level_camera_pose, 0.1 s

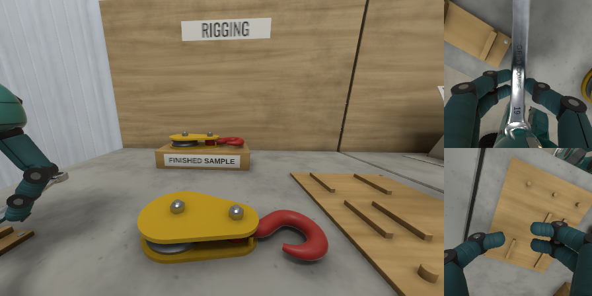R 379 14 173, 0 100 -1, -94 0 -35, 29, tips 0 -24 129, 12 22 130, -12 22 130. L -251 109 142, -1 100 2, 92 0 40, 14, tips 0 16 145, 12 -15 146, -12 -15 146. Base. Head 4 14. Camera 173, 0 24 97, 100 0 0
R595504293500600499406500465029t500500500i500500500m500500500 L437527285499600502592500540014t500500500i500500500m500500500 B500500500 E500500

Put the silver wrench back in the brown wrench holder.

L427527287498600502567500574000t500478489i500518492m500516494
